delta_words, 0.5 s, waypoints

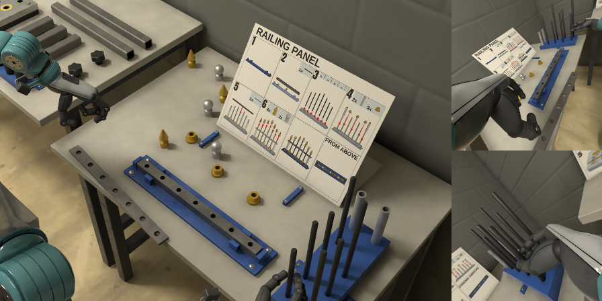R 125 1013 606, 43 9 90, 90 0 -43, 11, tips 15 33 124, 24 59 126, 7 59 125. L -333 946 982, 6 97 -25, -98 0 -21, 23, tips 17 -20 107, 16 -74 108, 6 -43 74. Base. Camera 1117, 0 73 69, 100 0 0

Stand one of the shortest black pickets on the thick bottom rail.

R close 11t503523491i498489496m499489495 L close 1t500501500i500500501m500500500 B500500500
